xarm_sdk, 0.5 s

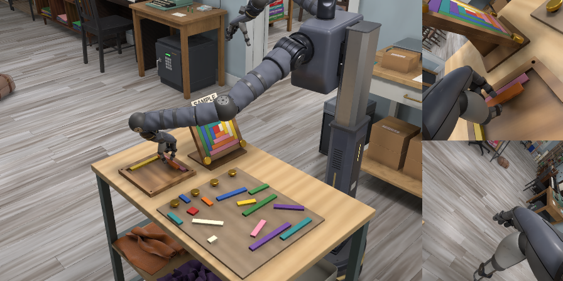R 437 54 341, 0 0 -100, 100 0 0, 96, tips 15 -12 123, 21 106 124, 4 106 125, -13 107 122, -28 104 102. L 336 625 37, 1 0 -100, 14 99 0, 6, tips 16 -32 124, 15 -61 125, 7 -44 68, -10 -41 60, -22 -40 55. Base. Camera -773 1639 992, 57 -65 -51, -76 -65 -2
right.set_servo_cartesian([437.4, 54.2, 341.1, 180.0, 0.0, 90.0])
right.set_gripper_position(850)
right.move_thumb(14.9, -12.0, 123.1)
right.move_index(21.1, 105.6, 124.2)
right.move_middle(3.9, 106.3, 125.3)
right.move_ring(-12.6, 106.7, 121.6)
right.move_little(-28.2, 104.3, 102.2)
left.set_servo_cartesian([336.2, 624.7, 36.9, 179.9, 0.3, 172.0])
left.set_gripper_position(51)
left.move_thumb(15.5, -31.9, 124.1)
left.move_index(15.4, -61.4, 125.4)
left.move_middle(6.6, -44.1, 68.1)
left.move_ring(-9.9, -41.1, 60.4)
left.move_little(-21.5, -40.3, 54.6)
base.move(0.0, 0.0, 0.0)

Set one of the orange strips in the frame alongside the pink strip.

right.set_servo_cartesian([437.7, 53.9, 340.9, 180.0, 0.0, 90.0])
left.set_servo_cartesian([336.5, 626.3, 33.7, 179.9, 0.3, 172.3])
left.set_gripper_position(56)
left.move_thumb(15.5, -30.9, 123.7)
left.move_index(15.3, -62.2, 125.1)
left.move_middle(6.6, -43.9, 68.7)
left.move_ring(-9.9, -41.0, 61.0)
left.move_little(-21.2, -40.1, 55.2)
